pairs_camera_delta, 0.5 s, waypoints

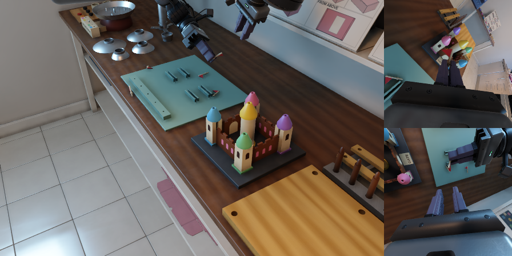R 158 -304 1105, -19 52 83, -49 -79 38, 25. L 64 -241 1188, 53 80 -28, -46 0 -89, 9. Base. Camera 748, -4 -79 -61

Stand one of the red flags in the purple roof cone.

R: position x=-2 y=-13 z=+0 rotation rx=+0.1 ry=+2.1 rz=+4.1 grip=+1 | L: position x=+38 y=-48 z=-6 rotation rx=+1.5 ry=+28.8 rz=-19.2 grip=-2 | base forward=-1 left=+0 turn_left=+0.0
